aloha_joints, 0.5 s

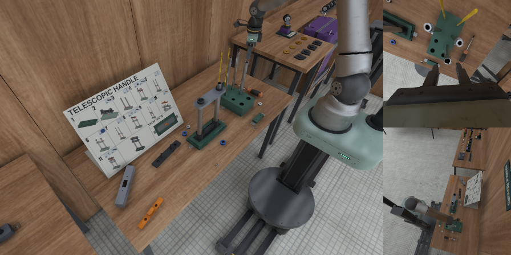R joints 127 31 28 104 -18 50 -30, -91 -488 1012, 1 0 -100, -87 -50 0, 41. Torso joints 584. Base. Camera 897 41 1633, -49 -46 -74, -69 72 0
[2.209, 0.544, 0.485, 1.812, -0.316, 0.865, -0.529, 0.37, 0.584, 0.000, 0.000, 0.000]

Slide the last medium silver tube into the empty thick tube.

[2.197, 0.604, 0.471, 1.830, -0.363, 0.795, -0.483, 0.37, 0.584, 0.000, 0.000, 0.000]
